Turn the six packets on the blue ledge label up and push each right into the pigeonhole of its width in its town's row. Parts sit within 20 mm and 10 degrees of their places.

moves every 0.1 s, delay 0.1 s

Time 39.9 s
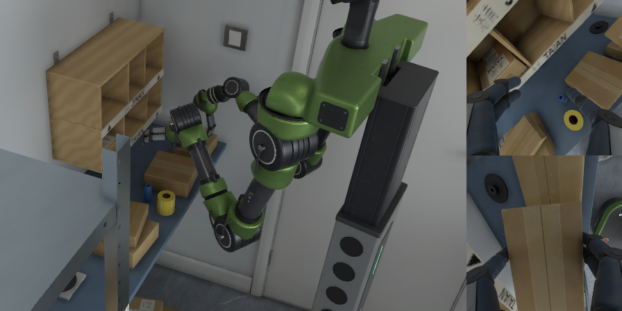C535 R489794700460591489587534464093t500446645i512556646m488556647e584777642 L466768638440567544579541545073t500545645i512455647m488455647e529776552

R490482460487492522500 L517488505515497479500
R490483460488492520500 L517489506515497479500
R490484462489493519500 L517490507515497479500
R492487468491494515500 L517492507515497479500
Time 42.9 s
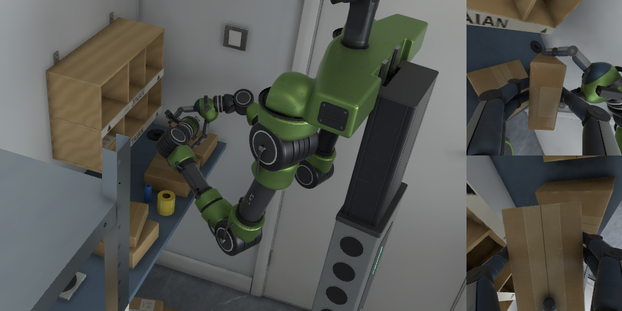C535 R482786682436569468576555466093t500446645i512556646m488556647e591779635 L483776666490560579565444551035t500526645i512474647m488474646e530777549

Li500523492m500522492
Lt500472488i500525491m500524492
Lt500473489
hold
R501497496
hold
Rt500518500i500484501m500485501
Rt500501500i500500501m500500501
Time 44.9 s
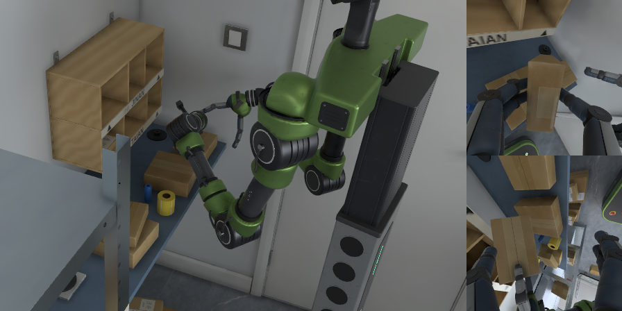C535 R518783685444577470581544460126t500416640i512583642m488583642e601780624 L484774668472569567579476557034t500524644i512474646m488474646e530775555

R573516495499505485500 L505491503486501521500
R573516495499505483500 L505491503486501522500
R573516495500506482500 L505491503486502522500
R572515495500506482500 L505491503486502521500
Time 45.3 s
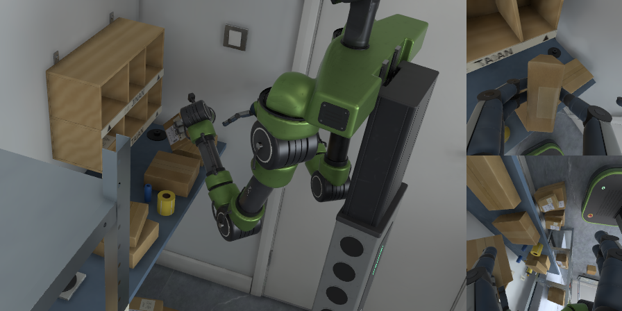C535 R542789684456585472584529455126t500416640i512583642m488583642e603779614 L485772669456569557582505557034t500524644i512474646m488474646e531774560

R572516494500506482500 L505490503486502521500
R572516494500506481500 L505491503486501521500
R565515494501506482500 L505491503486501522500
R554512495501505485500 L505491503486501522500
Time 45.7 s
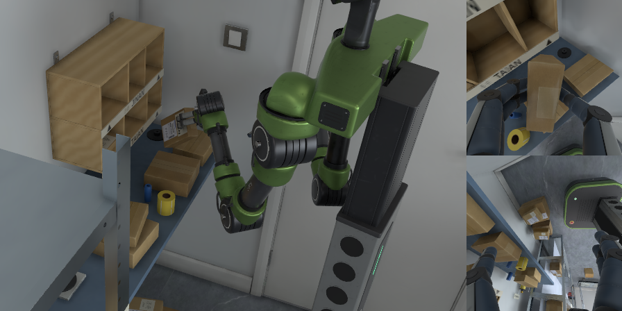C535 R565794682471592475585513448126t500416640i512583642m488583642e601778607 L486769671440565548578534552034t500524644i512474646m488474646e533772566

R538508496500503489500 L505491503486502522500
L505491503486502521500
L505491503486502521500
L505492503486501521500
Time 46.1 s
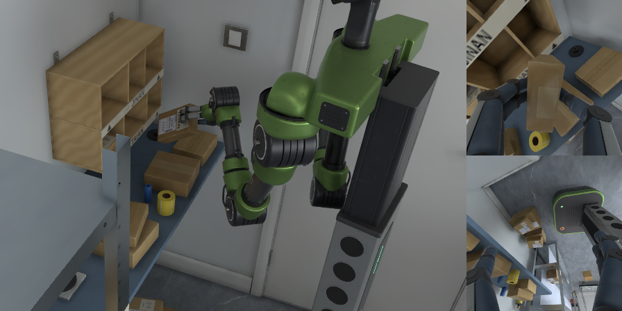C535 R574796681478594475584505446126t500416640i512583642m488583642e599778606 L487766672426555540568559544034t500524644i512474646m488474646e536770571

L504492503486501522500
L504492503486501522500
L504492502486502522500
L504492503486502522500
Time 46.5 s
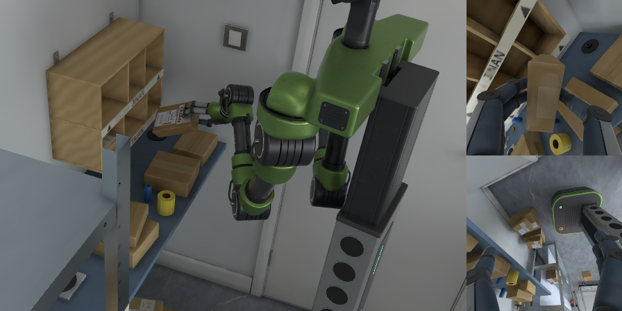C535 R574796681479595475584504446126t500416640i512583642m488583642e599778606 L488764673415540533551580532034t500524644i512474646m488474646e539769574

L504492503486502522500
L503493503486501522500
L503493503487501522500
L503493502487502521500
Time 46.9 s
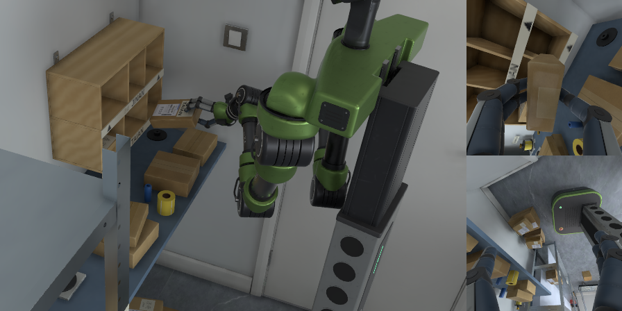C535 R574796681479595475584504446126t500416640i512583642m488583642e599778606 L489761674407523530529594518034t500524644i512474646m488474646e542768576

L503493502487502521500
R501499498 L503494502488501519500
L502495502490501517500
L501496501492501513500
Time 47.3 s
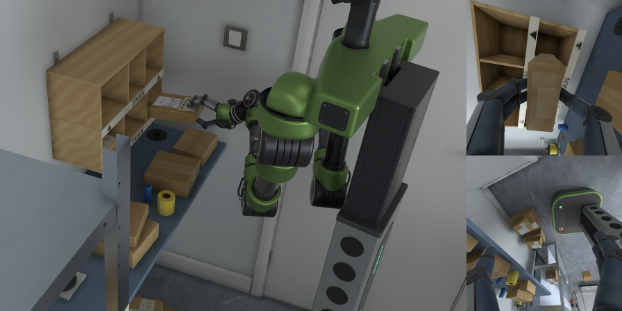C535 R574796681479595475584504446126t500416640i512583642m488583642e599778606 L489759676405506530507600504034t500524644i512474646m488474646e545768577

L501497500495501509500
L501497499497500505500
Lt500474490
hold
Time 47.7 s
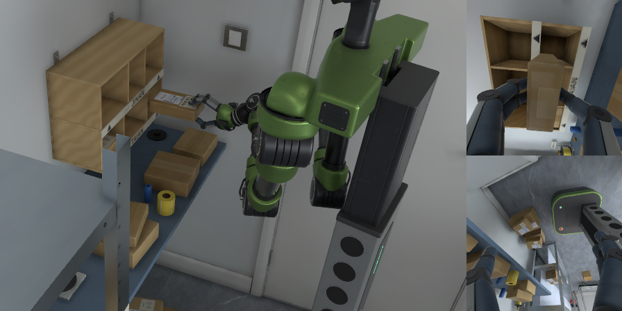C535 R574796681479595475584504446126t500416640i512583642m488583642e599778605 L490758676405500530500600500034t500524644i512474646m488474646e545768577

hold
L501506505501500501500
L503515514501500502500
L505527526501501503500
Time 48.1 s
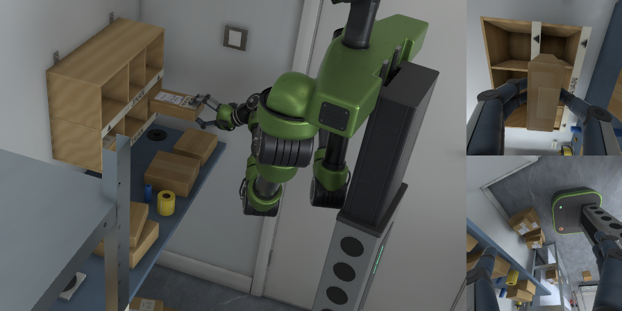C535 R574796681479595475584504446126t500416640i512583642m488583642e599778605 L490760678405499530499600500034t500525644i512474646m488474646e545767578

L507536534500501504500
L507539536500501504500
L505537534
L499527526
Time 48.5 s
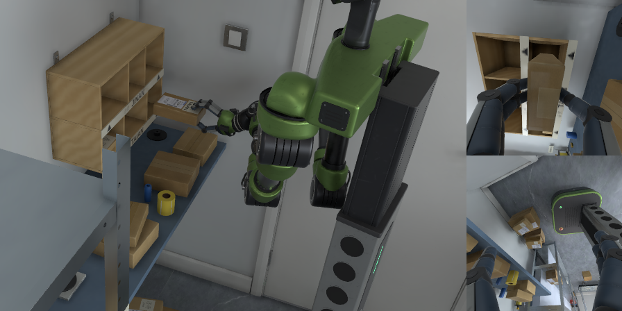C535 R574796681479595475584504446126t500416640i512583642m488583642e599778605 L492772689405495530494600500034t500525644i512474646m488474646e546762586

L492517517
L482508511
L474503509
L463501510
